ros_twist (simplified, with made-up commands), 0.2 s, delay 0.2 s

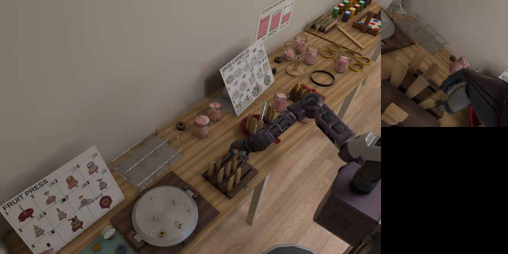R 539 -81 127, 0 0 -100, 100 -9 0, 20, tips 13 23 105, 20 56 106, 5 56 105, -8 34 55, -18 33 50. Base. Camera 105 755 1331, 44 -51 -74, -76 -65 0

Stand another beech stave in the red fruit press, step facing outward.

twist: {linear: {x: 0.000, y: 0.000, z: 0.000}, angular: {x: 0.00, y: 0.00, z: 0.00}}
gripper: {position: 0.013}
thumb: {thumb_x: 0.002, thumb_y: 0.026, thumb_z: -0.002}
index: {index_x: -0.001, index_y: -0.033, index_z: 0.000}
middle: {middle_x: 0.000, middle_y: -0.025, middle_z: 0.000}
ring: {ring_x: 0.000, ring_y: 0.000, ring_z: 0.000}
little: {little_x: 0.000, little_y: 0.000, little_z: 0.000}
cmd_vel: {linear: {x: 0.000, y: 0.000}, angular: {z: 0.00}}
